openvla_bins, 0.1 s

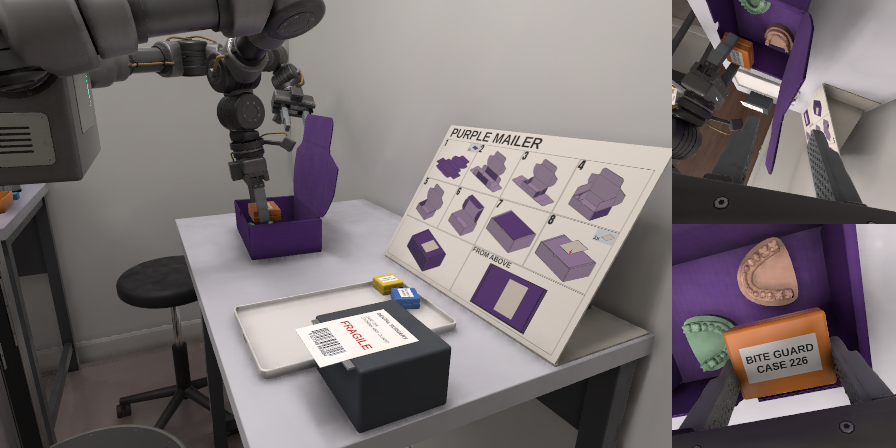R -164 -29 928, 13 93 34, 34 28 -90, 75. L -100 -251 1115, 19 78 -60, 93 6 37, 44. Base. Camera 330, 0 -96 -29

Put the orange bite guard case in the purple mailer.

128 141 132 128 128 128 151 128 128 128 128 128 128 103 128 128 128
